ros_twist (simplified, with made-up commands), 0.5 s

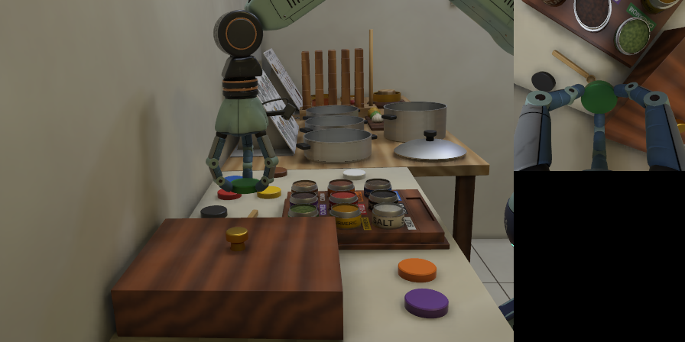R 528 221 108, 1 1 -100, -12 99 0, 48, tips 0 -33 145, 28 16 145, -27 16 145. Base. Camera 300 1046 367, 23 -93 -27, -97 -23 -6

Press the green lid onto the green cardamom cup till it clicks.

twist: {linear: {x: -0.139, y: -0.010, z: -0.004}, angular: {x: 0.00, y: 0.00, z: -0.66}}
gripper: {position: 0.033}
thumb: {thumb_x: 0.000, thumb_y: -0.002, thumb_z: 0.000}
index: {index_x: 0.003, index_y: 0.001, index_z: 0.001}
middle: {middle_x: -0.004, middle_y: 0.002, middle_z: 0.002}
cmd_vel: {linear: {x: 0.000, y: 0.000}, angular: {z: 0.000}}
